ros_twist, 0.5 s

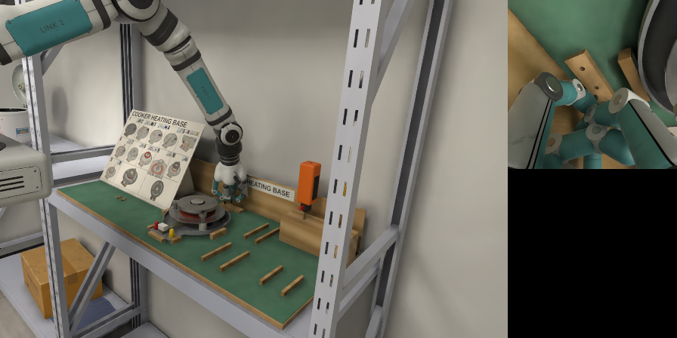R 718 -40 50, 29 13 -95, -12 99 10, 5, tips 0 -7 133, -14 5 114, 8 9 133, -7 10 134, 21 7 88. Base. Camera -56 -703 451, 77 58 -28, 62 -78 6

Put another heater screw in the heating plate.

twist: {linear: {x: -0.081, y: 0.025, z: 0.099}, angular: {x: 0.02, y: 0.10, z: -0.54}}
gripper: {position: 0.000}
thumb: {thumb_x: 0.000, thumb_y: 0.000, thumb_z: 0.000}
index: {index_x: 0.000, index_y: 0.000, index_z: 0.000}
middle: {middle_x: 0.000, middle_y: 0.000, middle_z: 0.000}
ring: {ring_x: 0.000, ring_y: 0.000, ring_z: 0.000}
little: {little_x: 0.000, little_y: 0.000, little_z: 0.000}
cmd_vel: {linear: {x: 0.000, y: 0.000}, angular: {z: 0.000}}
